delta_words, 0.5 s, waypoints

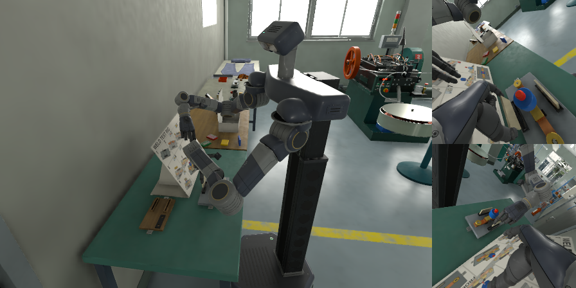R -146 611 1167, 0 100 -1, 28 0 -96, 96, tips 15 -12 123, 24 106 124, 6 106 125, -10 40 66, -21 39 60. L -73 708 987, 0 100 0, -15 0 -99, 49, tips 15 -3 124, 15 -90 125, 6 -44 63, -10 -42 56, -22 -42 51. Base. Camera 805, -1 47 88, 100 2 0

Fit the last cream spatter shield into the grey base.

R right 0 tipaway 0t500500500i500500500m500500500r500500500l500500500 L right 3 down 17 away 2 tipaway 0 close 15t500490500i501508501r500500500l500500500 B500500500
